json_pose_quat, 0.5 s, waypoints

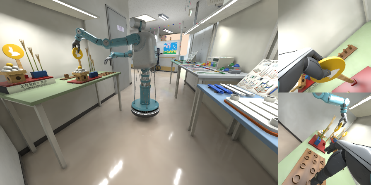R 582 56 876, -5 35 -94, 18 92 34, 96, tips 15 -9 124, 21 103 125, 4 103 125. L 676 478 1059, 2 3 -100, -100 -4 -2, 5, tips 15 -35 124, 21 -54 126, 5 -56 125. Base. Camera -399 1426 1036, 31 -88 -37, -95 -33 -1
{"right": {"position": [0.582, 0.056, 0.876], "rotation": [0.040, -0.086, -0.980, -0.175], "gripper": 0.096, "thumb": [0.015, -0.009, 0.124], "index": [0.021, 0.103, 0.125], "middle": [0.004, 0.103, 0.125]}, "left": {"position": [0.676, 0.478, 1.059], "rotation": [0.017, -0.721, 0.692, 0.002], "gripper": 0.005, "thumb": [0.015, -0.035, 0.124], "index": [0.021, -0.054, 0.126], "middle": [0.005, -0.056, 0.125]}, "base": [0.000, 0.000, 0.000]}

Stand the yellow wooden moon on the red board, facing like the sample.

{"right": {"middle": [0.004, 0.104, 0.125]}, "left": {"position": [0.676, 0.478, 1.053], "gripper": 0.000, "thumb": [0.017, -0.045, 0.122], "index": [0.020, -0.045, 0.123], "middle": [0.004, -0.053, 0.124]}}
